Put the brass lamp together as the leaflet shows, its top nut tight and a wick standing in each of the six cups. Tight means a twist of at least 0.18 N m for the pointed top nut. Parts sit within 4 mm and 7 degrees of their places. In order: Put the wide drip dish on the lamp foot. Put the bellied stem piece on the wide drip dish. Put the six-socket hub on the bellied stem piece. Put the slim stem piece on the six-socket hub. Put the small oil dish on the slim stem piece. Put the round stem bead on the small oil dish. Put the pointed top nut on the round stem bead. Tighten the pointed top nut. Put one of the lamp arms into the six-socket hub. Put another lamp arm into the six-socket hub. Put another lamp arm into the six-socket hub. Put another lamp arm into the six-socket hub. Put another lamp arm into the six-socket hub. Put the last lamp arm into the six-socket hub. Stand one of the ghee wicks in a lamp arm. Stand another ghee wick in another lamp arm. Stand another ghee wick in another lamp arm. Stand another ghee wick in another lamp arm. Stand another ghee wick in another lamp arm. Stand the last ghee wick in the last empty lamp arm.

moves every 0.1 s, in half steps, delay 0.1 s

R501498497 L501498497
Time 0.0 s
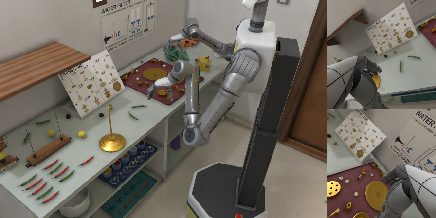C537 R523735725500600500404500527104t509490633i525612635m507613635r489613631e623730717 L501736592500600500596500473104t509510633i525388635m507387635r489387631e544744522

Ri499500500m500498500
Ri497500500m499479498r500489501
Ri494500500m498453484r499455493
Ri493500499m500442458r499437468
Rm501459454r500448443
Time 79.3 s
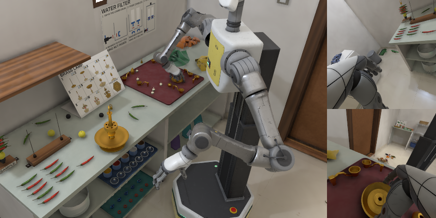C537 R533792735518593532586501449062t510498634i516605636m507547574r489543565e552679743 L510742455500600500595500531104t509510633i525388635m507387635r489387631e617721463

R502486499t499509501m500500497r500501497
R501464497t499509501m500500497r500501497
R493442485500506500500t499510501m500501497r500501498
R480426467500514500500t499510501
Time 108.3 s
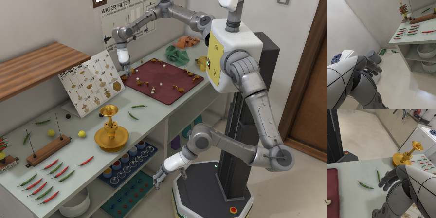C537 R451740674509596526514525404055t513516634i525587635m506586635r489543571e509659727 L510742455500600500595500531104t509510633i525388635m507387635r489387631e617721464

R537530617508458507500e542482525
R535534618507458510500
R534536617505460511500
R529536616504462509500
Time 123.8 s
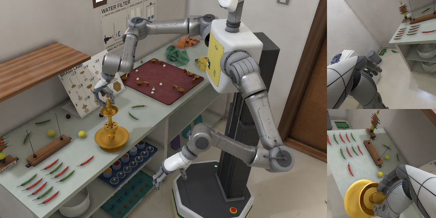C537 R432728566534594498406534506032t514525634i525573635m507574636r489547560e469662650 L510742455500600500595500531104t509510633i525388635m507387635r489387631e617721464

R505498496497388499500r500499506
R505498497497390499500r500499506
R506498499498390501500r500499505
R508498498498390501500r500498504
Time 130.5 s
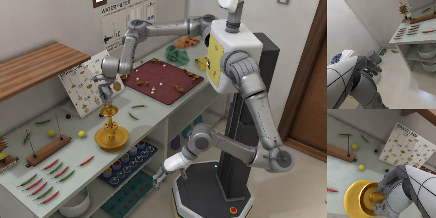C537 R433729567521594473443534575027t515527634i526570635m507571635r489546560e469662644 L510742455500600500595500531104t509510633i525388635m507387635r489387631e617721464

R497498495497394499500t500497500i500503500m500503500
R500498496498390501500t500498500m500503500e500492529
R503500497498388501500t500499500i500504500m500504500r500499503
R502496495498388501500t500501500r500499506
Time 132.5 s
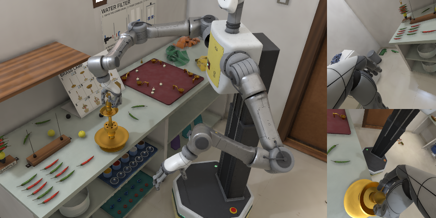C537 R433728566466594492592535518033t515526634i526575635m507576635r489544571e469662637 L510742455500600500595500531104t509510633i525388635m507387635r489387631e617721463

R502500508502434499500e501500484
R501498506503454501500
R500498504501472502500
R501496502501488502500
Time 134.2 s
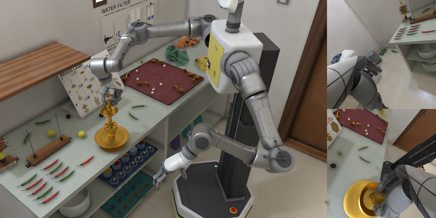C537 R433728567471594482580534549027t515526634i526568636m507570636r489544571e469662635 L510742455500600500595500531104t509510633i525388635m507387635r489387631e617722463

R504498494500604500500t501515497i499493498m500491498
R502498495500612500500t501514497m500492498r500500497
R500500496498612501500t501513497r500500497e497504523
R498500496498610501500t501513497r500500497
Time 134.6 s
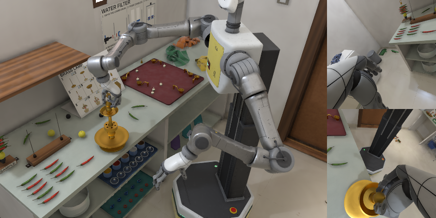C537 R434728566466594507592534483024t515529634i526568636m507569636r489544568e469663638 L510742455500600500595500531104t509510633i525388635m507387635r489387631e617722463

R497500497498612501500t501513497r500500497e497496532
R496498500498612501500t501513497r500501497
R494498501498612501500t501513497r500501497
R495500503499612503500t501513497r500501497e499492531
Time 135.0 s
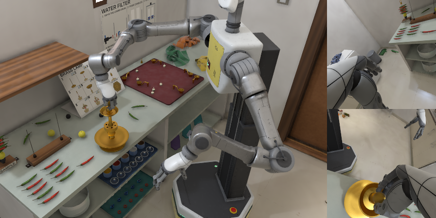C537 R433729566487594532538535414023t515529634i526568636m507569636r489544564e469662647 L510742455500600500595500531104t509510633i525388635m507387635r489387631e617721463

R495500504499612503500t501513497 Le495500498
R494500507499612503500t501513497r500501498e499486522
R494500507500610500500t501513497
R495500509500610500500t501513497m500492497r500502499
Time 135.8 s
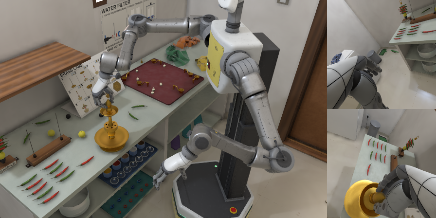C537 R432729566532594512413534465023t515529634i526568636m507569636r489547560e469659653 L510742455500600500595500531104t509510633i525388635m507387635r489387631e617721463

R503500512502612499500t501513497e499506470
R505500511502612499500t501513497e501506464
R507498510502602499500t501513497e500508462 Le496500500
R506500508502586499500t501513497e501508469
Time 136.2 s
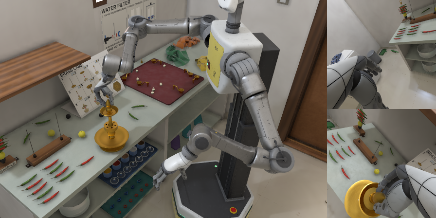C537 R432729566530594483417535543024t515529634i526568636m507569636r489547560e468660649 L510742455500600500595500531104t509510633i525388635m507387635r489387631e617721464

R507498506502566499500t501513497m499492497
R506498504502546499500t501514496i499495498
R504500505502528499500t501513496
R504500505502512499500t501513497
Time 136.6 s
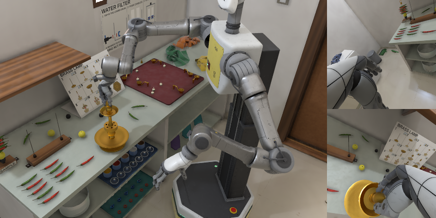C537 R432729567518594471450534579023t515529634i526567635m507569636r489547560e469661644 L510742455500600500595500531104t509510633i525388635m507387635r489387631e617722463

R503498503t501509498i499497499m500494498
Rt501510498i499496499
Rt501509498i499496499
Rt500505499i499498500m500497499
R503498503498496501500t500501500i500499500m500499500
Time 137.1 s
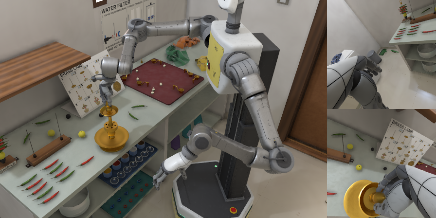C537 R432729567517594471454534582024t515528634i526568635m507569636r489547560e469661643 L510742455500600500595500531104t509510633i525388635m507387635r489387631e617722463

R501498502498484501500t500499500i500501500m500501500
R501500502500466500500
R500500500500440500500t500499500i500501500m500501500
R498498496500412500500t500499500i500501500m500502500e499490518
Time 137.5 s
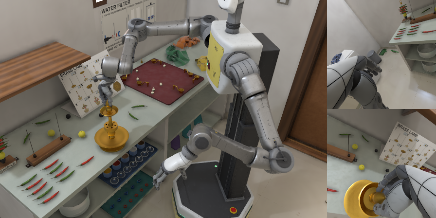C537 R432729567521594473443534575027t515527634i526569636m507570636r489547560e469661644 L510742455500600500595500531104t509510633i525388635m507387635r489387631e617722463

R498498496500396500500t499496500i500504500m500504500
R500498496498390501500t500497500
R503500497497388499500t500499500i500504500m500503500r500499502
R500496496497388499500t500501500i500503500m500503500r500497506e500496520
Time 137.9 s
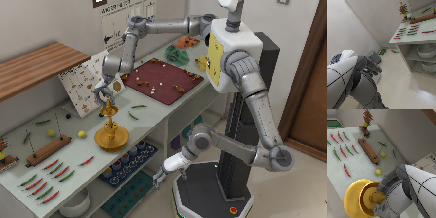C537 R433729566534594495408534517033t514524634i526573636m507573636r489547560e468660650 L510742455500600500595500531104t509510633i525388635m507387635r489387631e617721464

R504498494498388501500t500502500r500497507
R505496497498390501500r500498507
R506496499497390499500r500499505
R508498498497388499500
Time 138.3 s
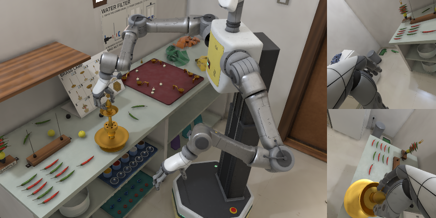C537 R433729566527594523427535441034t514525634i526576636m507576636r489544568e469659653 L510742455500600500595500531104t509510633i525388635m507387635r489387631e617721464

R508498498497388499500r500500502e499502483
R509498500497390499500e500504476 Le494504496
R509494500499390498500
R509494505499390498500
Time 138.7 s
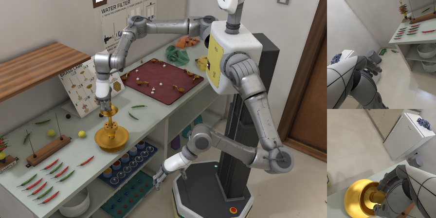C537 R433729566497594534506534406034t514526634i526576636m507576636r489543571e468660649 L510742455500600500595500531104t509510633i525388635m507387635r489387631e617721463

R510500508499388498500
R510498507500388500500
R508498507500390500500e501502455
R506498508502390499500e503496454
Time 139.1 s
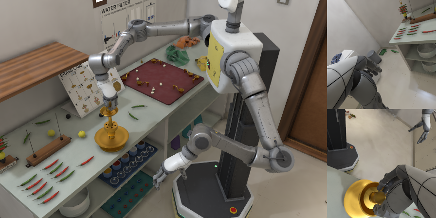C537 R433729566474594522569534436034t514526634i526576636m507576636r489543571e469663644 L510742455500600500595500531104t509510633i525388635m507387635r489387631e617722464

R504496509502390499500e503500454
R502496510502390499500e504498461
R502500510503398501500e503498474
R501498511503414501500e501496478
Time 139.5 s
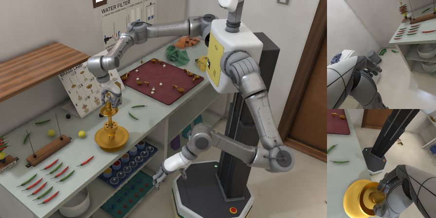C537 R433729566466594495594534509034t514526634i526576636m507576636r489543571e469662637 L510742455500600500595500531104t509510633i525388635m507387635r489387631e617721464

R499498507502434499500
R500496504501454502500
R503500505501472502500
R502498504500488500500
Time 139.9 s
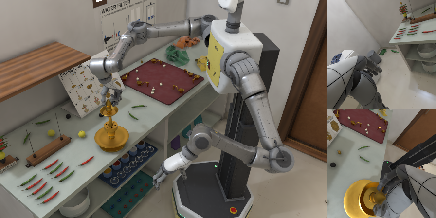C537 R433729567473594479576534555034t514526634i526576636m507576636r489543571e469662636 L510742455500600500595500531104t509510633i525388635m507387635r489387631e617722463

hold
hold
R503496503501500502500t500501500i499498500m500498500
Rt501505500i499494500m500494500
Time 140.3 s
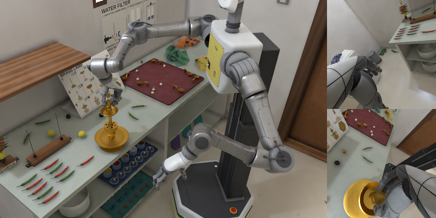C537 R433729567474594478573534559034t514526634i526576636m507576636r489543571e469662636 L510742455500600500595500531104t509510633i525388635m507387635r489387631e617722463

R503498503500502500500
Rt500501500i500494500m500494500
R502498504500504500500t500499500i500494500m500494500
R502498504500510500500i500499500m500494500
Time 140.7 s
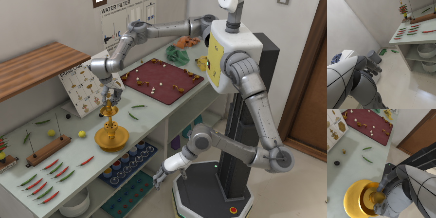C537 R433729567473594478573534559026t515528634i525570636m507570636r489543571e469661636 L510742455500600500595500531104t509510633i525388635m507387635r489387631e617722463

R503498501500524500500t501507499i500498499m500498498
R502498499501542502500t501513497i499496498m500496497r500500497
R503498497501572502500t502517496i499493498m500494496e502504499
R505498496498598501500t501513497i499495498r500500497
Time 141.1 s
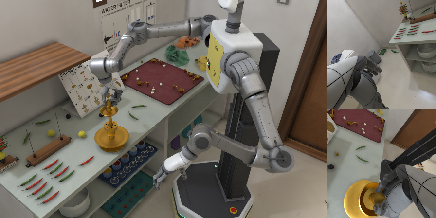C537 R433729567470594484583534544024t515528634i526568635m507569636r489543571e469662635 L510742455500600500595500531104t509510633i525388635m507387635r489387631e617722463

R505498496498610501500t501513497i499494498r500500497e499502516
R502498495498612501500t501514497m499491497r500500497
R500498496498612501500t501514496r500500497
R498498496498610501500t501514496r500501497e498498529
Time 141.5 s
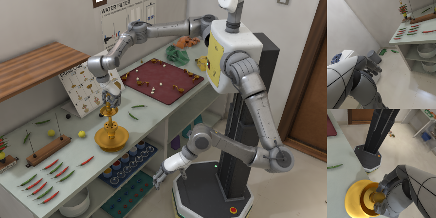C537 R434729566467594512589535471023t515529634i525568635m507570635r489544566e469662639 L510742455500600500595500531104t509510633i525388635m507387635r489387631e617722463

R497498497498610501500t501514496r500501497 Le495500498
R495500498498612501500t501514497r500501497e499492536
R494498501498612501500t501514497
R493498503499612503500t501514496m500492497r500501498
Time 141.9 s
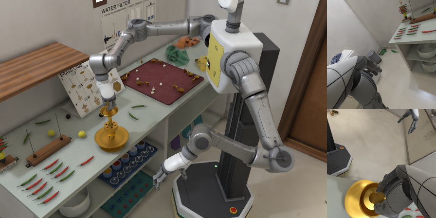C537 R433729566487594532537535414023t515529634i525568635m506569635r489545562e468661646 L510743455500600500595500531104t509510633i525388635m507387635r489387631e617722463

R494498505499612503500t501514497
R494498507499612503500t501514497r500502499
R494500507499610503500t501514497e501490511
R495500509499610503500t501514496e498490501
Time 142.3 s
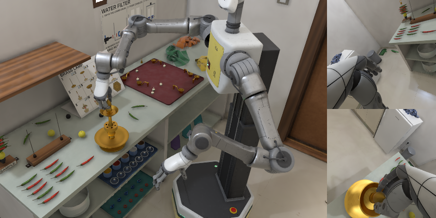C537 R433729566516594531458535416023t515529634i526568635m506570636r489546560e468659653 L510742455500600500595500531104t509510633i525388635m507387635r489387631e617722463

R498500510501612502500t501514496
R499498512500612500500t501514496
R499500512500612500500t501513497
R501500513503612501500t501513497e500504471
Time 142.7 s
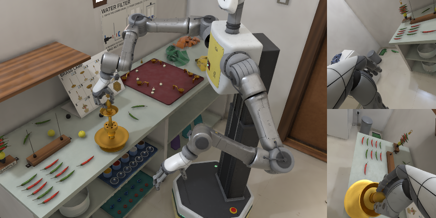C537 R432729566533594508409534476023t515530634i526568635m506570636r489547560e468658653 L510742455500600500595500531104t509510633i525388635m507387635r489387631e617722463

R503498512503612501500t501514496e500502462
R505500511502608499500t501514496e500506462 Le498496501
R507500510500594500500t501514496e499508465
R508498507502574499500t501514496e501508469
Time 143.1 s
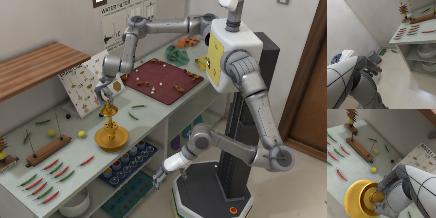C537 R432729566528594481422534552023t515529634i526568635m506569635r489547560e468659647 L510742455500600500595500531104t509510633i525388635m507387635r489387631e617721464

R505498506502554499500t501515497 Le495500498
R504498505500536500500t501514496
R504498505500518500500t501514497
Rt501515497m500494498
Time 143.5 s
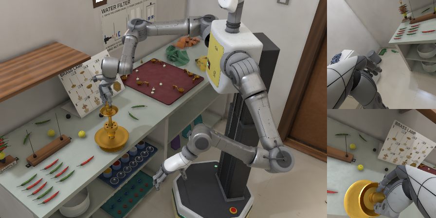C537 R432729567517594470452534581023t515529634i526568635m506568635r489547560e469661644 L510743455500600500595500531104t509510633i525388635m507387635r489387631e617722463

Rt501515497
Rt501515496
Rt500511497i499496499m500495498
R502498504500498500500t500504499i500498499m500498499
R502498504500490500500t500499500i500501500m500501500
R501498502500472500500e500494504
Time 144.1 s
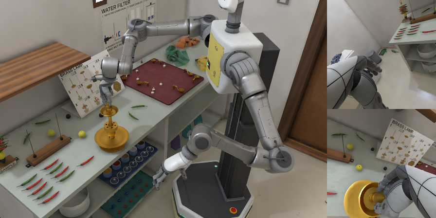C537 R432729567517594471453534581024t515528634i526568635m506569635r489547560e469661644 L510742455500600500595500531104t509510633i525388635m507387635r489387631e617722463

R500498500500450500500t500499500i500501500m500501500 Le496500500
R499496498500422500500i500501500m500501500
R498496496498400501500t500498500i500503500m500503500
R500502496498390501500t499497500i500504500m500504500
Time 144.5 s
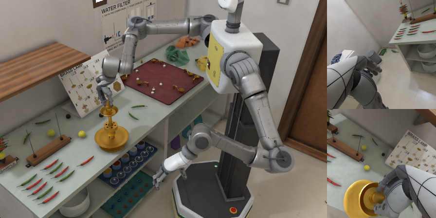C537 R432729567527594479427534559027t515527634i526570635m506571635r489547560e468659646 L510742455500600500595500531104t509510633i525388635m507387635r489387631e617721463

R502498495498388501500m500504500e497496523
R502498495499390498500t500499500i500503500m500503500r500498505
R504496494497388499500t500501500
R505496496497388499500r500499506e501500511
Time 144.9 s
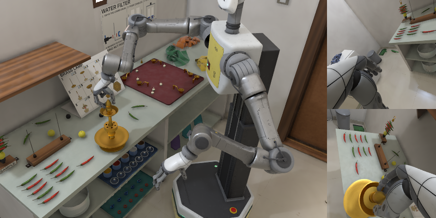C537 R433729566534594507407535485034t514524634i526574635m506575635r489546561e468658651 L510742455500600500595500531104t509510633i525388635m507387635r489387631e617722463

R507498497498390501500r500499506
R507496497498388501500r500499505
R510498498497388499500r500499504
R509498500497390499500
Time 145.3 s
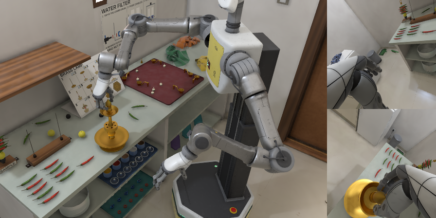C537 R433729566517594530451535420034t514525634i526575635m506575635r489544569e469659653 L510742455500600500595500531104t509510633i525388635m507387635r489387631e617722463

R508498503499390498500e499508470
R511498504499388498500
R511498504499390498500
R510498507502390499500
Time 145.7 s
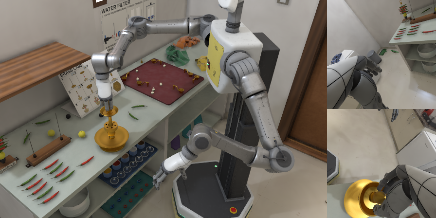C537 R433729566486594531537534414034t514525634i526575635m506575635r489544571e469662647 L510742455500600500595500531104t509510633i525388635m507387635r489387631e617721464

R508496507502388499500e502504453
R506498508502388499500e502500453
R504498509502390499500e504500456
R504496509502390499500e504502461
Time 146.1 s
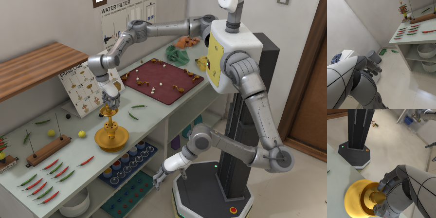C537 R433729566468594513586535462034t514525634i526575635m506575635r489544571e469662641 L510742455500600500595500531104t509510633i525388635m507387635r489387631e617722463

R502498510502392499500e504498470
R502500510502406499500e502498475
R501496506503426501500e502496486
R500496504503446501500
